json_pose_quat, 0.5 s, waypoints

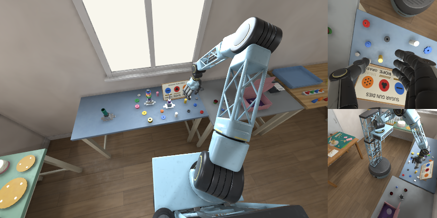R 743 -139 996, -2 1 -100, -36 93 2, 67, tips 0 -48 176, 30 42 178, 0 42 178, -30 42 178. Base. Camera 13 195 1826, 58 -7 -81, -11 -99 0
{"arm": {"position": [0.743, -0.139, 0.996], "rotation": [0.006, 0.185, -0.983, -0.009], "gripper": 0.067, "thumb": [0.000, -0.048, 0.176], "index": [0.030, 0.042, 0.178], "middle": [0.000, 0.042, 0.178], "ring": [-0.030, 0.042, 0.178]}, "base": [0.000, 0.000, 0.000]}

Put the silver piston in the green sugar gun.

{"arm": {"position": [0.840, -0.256, 0.859], "rotation": [0.011, 0.445, -0.895, -0.019], "gripper": 0.062, "thumb": [0.000, -0.043, 0.176]}}
